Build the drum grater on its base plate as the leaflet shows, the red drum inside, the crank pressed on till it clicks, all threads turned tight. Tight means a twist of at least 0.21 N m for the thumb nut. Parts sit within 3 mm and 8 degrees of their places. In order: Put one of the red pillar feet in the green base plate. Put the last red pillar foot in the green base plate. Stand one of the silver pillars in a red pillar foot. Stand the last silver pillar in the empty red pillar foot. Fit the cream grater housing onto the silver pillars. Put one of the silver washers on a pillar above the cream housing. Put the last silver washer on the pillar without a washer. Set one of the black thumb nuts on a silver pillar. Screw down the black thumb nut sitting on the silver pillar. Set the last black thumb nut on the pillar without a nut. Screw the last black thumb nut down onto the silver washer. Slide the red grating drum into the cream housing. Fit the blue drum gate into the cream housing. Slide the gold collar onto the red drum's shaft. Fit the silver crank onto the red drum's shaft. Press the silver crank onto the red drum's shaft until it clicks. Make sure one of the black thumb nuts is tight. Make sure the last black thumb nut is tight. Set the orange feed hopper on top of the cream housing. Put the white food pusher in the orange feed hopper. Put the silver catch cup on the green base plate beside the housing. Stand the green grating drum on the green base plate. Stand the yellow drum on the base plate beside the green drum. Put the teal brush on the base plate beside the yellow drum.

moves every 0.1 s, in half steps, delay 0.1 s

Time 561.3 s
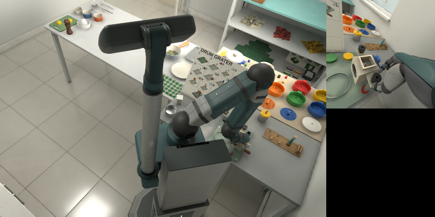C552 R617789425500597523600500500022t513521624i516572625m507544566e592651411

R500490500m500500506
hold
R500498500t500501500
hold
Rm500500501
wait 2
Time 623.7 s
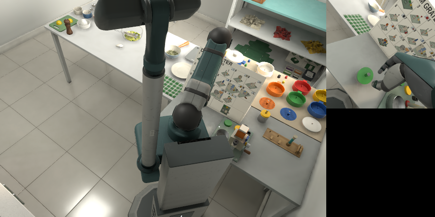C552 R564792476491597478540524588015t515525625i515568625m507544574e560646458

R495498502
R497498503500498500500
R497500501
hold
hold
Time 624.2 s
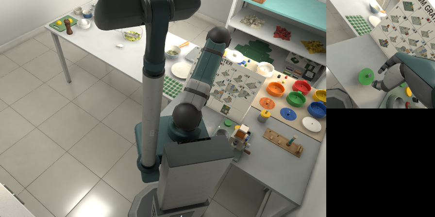C552 R563792476491597478539524589015t515525625i515568625m507544574e559646458

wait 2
R488514504500496500500
R476528508500494500500
R480542508499494502500
R492546505500498500500t500506500i500495500
R498536499
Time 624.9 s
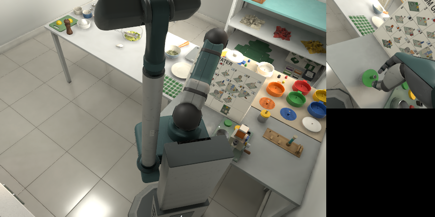C552 R560797478491597477536524590015t515525625i515568625m507544574e558651462

R500518500t500506500i500495500
Rt500503499i500497499
Rt500507498i500493498m500500498
Rt500502499i500498499m499500500
Rt500505499i500495499m500500499
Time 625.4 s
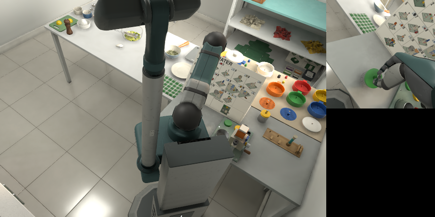C552 R560802478491597477536524590004t515533624i516561625m507544574e558656464

Rt501505499i501495499m500500497
hold
Ri501495499m500500497
Rt500506499m500500497
Rm500500497
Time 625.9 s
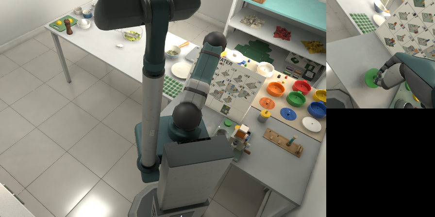C552 R560802478491597478536524590002t516534624i516558625m506544570e558656464

R500498500t500507498m500500497
R504480499i500494498m500500497
R515462499500504500500
R548452503500514500500m500500497
R581456504500522500500
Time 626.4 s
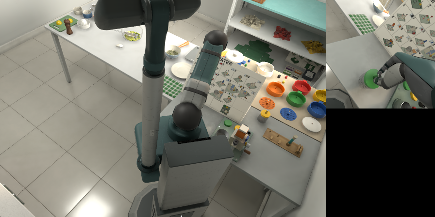C552 R561798478491597478537524590001t516535624i516559625m507544566e559652462

R610466508500526500500
R623476507500528500500m500501498
R630486507498528499500
R632492506500526500500
R633498504500524500500
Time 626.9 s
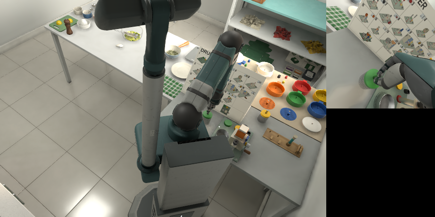C552 R587790480486597480557524579001t516536624i516559625m507545563e571646451

R631502503500524500500
R618508503500520500500
R601512503500516500500
R571512503501510498500
R542510501
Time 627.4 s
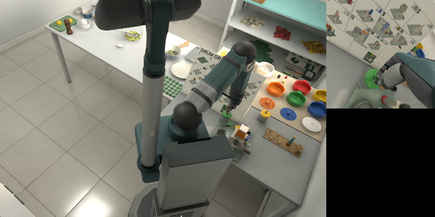C552 R618792482481597483571526566001t516536624i516559625m507545562e585653445

R520508499501502498500
R507506498
hold
hold
hold
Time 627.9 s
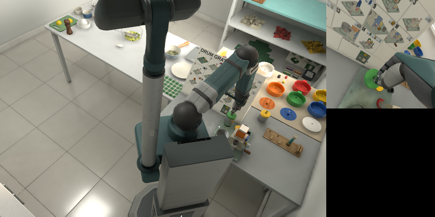C552 R624794482481597484573525564001t516536624i516559625m507545562e587656444

hold
hold
R498500499503500497500
R497502497507500494500
R497502497508502490500
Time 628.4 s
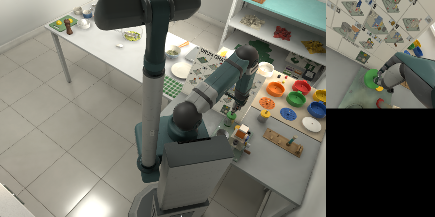C552 R624794482482597484573524564001t516536624i516559625m507545562e587656444

R499502497508502490500
hold
R499500497501500498500
hold
hold
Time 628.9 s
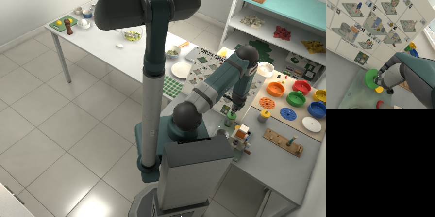C552 R624794481488599490574516565001t516536624i516559625m507545562e587656444

R500500500506502496500
R500502500509504493500
R501506498507502494500
R499508497503502497500
R500510500
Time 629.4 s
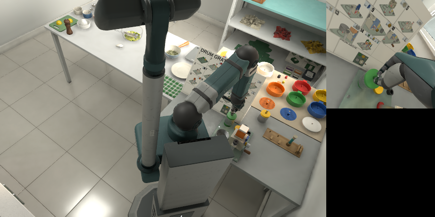C552 R624795481491599494576511565001t516536624i516559625m507545562e588656444

R500510500500500500500
R500512500
R498512499
R500508500
hold
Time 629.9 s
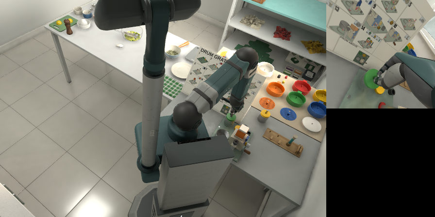C552 R624798481491599494576510564001t516536624i516559625m507545562e588659444

R500500500
hold
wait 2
R499502502499502502500
hold
R498504499t500504499i501495498
